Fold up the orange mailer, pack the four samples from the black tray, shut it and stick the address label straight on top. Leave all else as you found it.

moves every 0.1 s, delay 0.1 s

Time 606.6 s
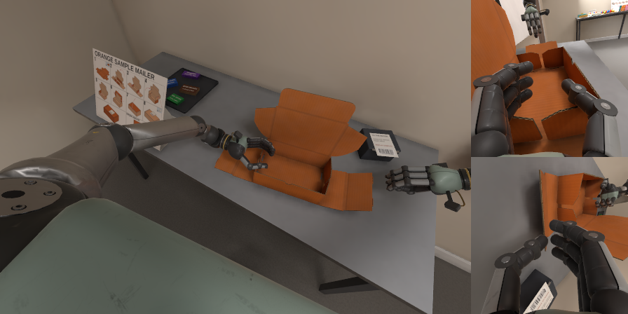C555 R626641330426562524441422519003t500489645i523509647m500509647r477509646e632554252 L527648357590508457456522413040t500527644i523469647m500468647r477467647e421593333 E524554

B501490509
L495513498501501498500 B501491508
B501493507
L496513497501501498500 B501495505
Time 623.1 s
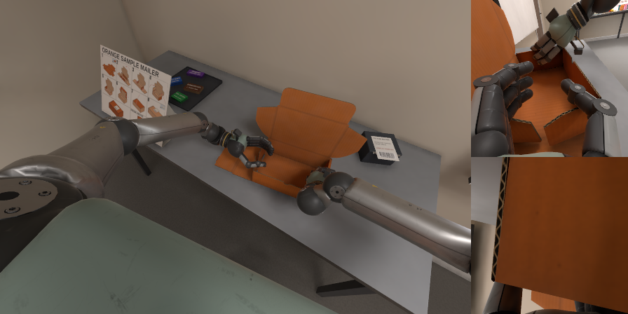C555 R582652344553555564419512557006t500495644i523527645m500518646r477492639e615590263 L527648359588508453453522415039t500525644i523469647m500468647r477468647e427591337 E524554

R502503499496492508500t500499500i500501500m500501500 L502507498t500510501i500498500m500498500r500499500
R501498499497491508500 L501504497i500498500r500498500
R501492498499491508500t500500499i500502500m500501500r500503501 L500502496t500509501i500498500
R500487498499492508500t500501499i500501500r500502501 L500499496t500509501r500498499
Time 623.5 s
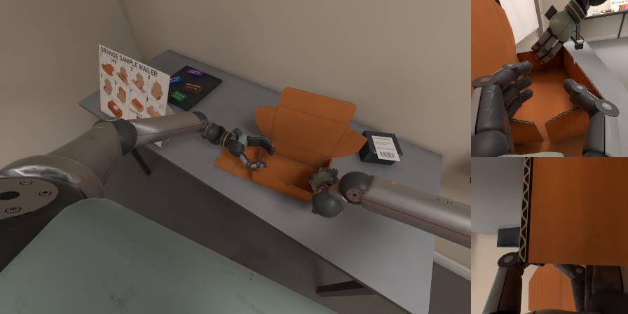C555 R582651343540562567412506547009t500493644i523527645m500520646r477492639e620578263 L527647358588508453453521415045t500530644i523467646m500467647r477467647e425591335 E524554

R498482495496492509500t500498500i500503500m500502500r500504501e516465492 L500496496t500509501
R497479492493492511500t500491500i500507500m500506500r500511503e516473485 L500493497t500508500r500499500
R496479492492493513500t500482500i500510501m500510500r500520505e516477482 L499488499
R495480492490493513500t500491501i500502501m500501500r500517506 L496485502t500499500i500502500m500502500r500501500
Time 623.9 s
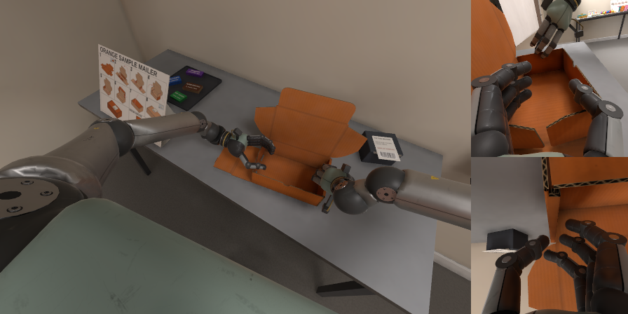C555 R581644340523571567407495537017t500489644i523532645m500523646r477499641e628562259 L527645357588507454453522414054t500538645i523467646m500467647r477466646e423591334 E524554

R491484496488495511500t500493501i500503501m500502500r500515504 L491486507503499502500t500493500i500505500m500505500r500505500
R487490501487497508500t500494500i500505500m500504500r500513502 L486489512504498506500t500489500i500508500m500509500r500509500
R482496507486500505500t500491500i500509500m500509500r500513501 L484492514505498508500t500488500i500505500m500505500r500510500
R478501510484502504500t500489500i500511500m500511500r500513501 L483493516505498508500t500495500i500505500m500505500r500505500
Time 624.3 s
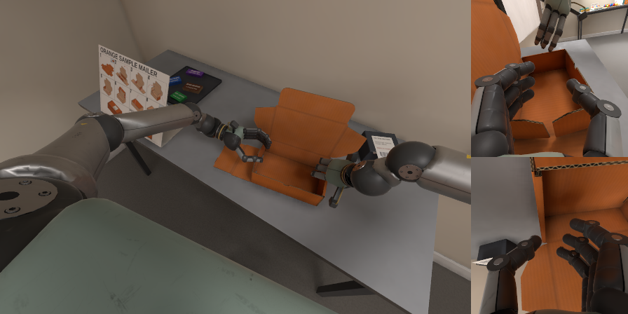C555 R575639340507585552406488533035t500477645i523539646m500530647r477521646e628554262 L522639362589516456454524415039t500531645i523473646m500473647r477473647e416585335 E524554

R477503511484502503500t500488500i500511500m500511500r500513501 L483496516505498508500t500495500i500504500m500504500r500504500
R479504511484502502500t500488500i500511500m500511500r500513500 L486498514507498507500t500496499i500502500m500502500
R482508511484502502500t500488500i500512500m500512500r500512500 L491499509510501505500t500485495i500507498m500507498r500508498
R485511511484501503500t500488500i500512500m500512500r500512500 L495500506513504503500t500497500i500502500m500503500r500502500
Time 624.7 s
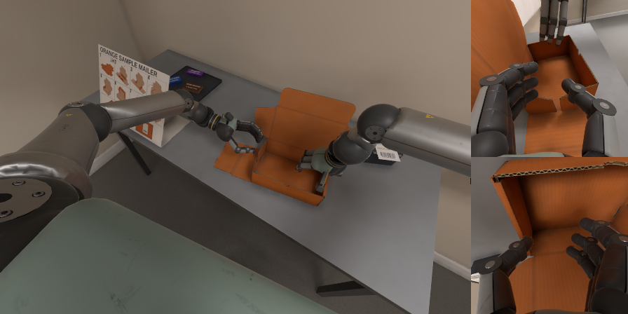C555 R566641344505595532408492538058t500465645i523551647m500541647r477534647e619553273 L516639368587528460453527416031t500526645i523476646m500476647r477477647e413580335 E524554

R490517511484501503500t500491500i500507500m500507500r500508500 L497501504514505502500t500497501i500505500m500504500r500504500
R494523512485501502500i500502500m500502500 L498501504515505501500t500499502i500503501m500503501r500503501
R497526511486501502500i500499500m500499500e462509525 L498502504515505501500t500497501i500504501m500504501
R499527509488500502500i500498500m500498500e463506521 L498501503514505502500t500496500i500504500m500504500r500504500
